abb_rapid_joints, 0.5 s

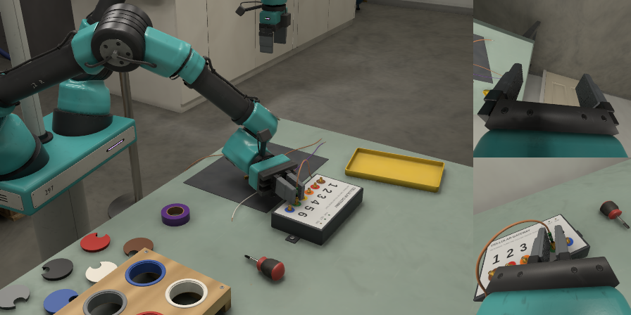R joints -17 63 80 52 -69 135, 813 -113 64, 86 -49 -11, -49 -87 -1, 13. L joints 8 17 105 -24 57 5, 534 441 201, 0 0 -100, 0 100 0, 94. Camera 1148 -1066 684, -39 79 -47, 90 43 -2
T_ROB_R: MoveAbsJ [-17.5,63.3,79.8,51.9,-69.1,134.8], vmax, fine, tool0;
T_ROB_R: g_MoveTo 13.1;
T_ROB_L: MoveAbsJ [8.0,17.2,104.7,-23.7,57.5,4.7], vmax, fine, tool0;
T_ROB_L: g_MoveTo 94.0;

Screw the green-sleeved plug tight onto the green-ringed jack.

T_ROB_R: MoveAbsJ [-9.9,55.9,98.0,4.1,-54.3,158.2], vmax, fine, tool0;
T_ROB_L: MoveAbsJ [8.0,17.2,104.7,-23.7,57.5,4.8], vmax, fine, tool0;
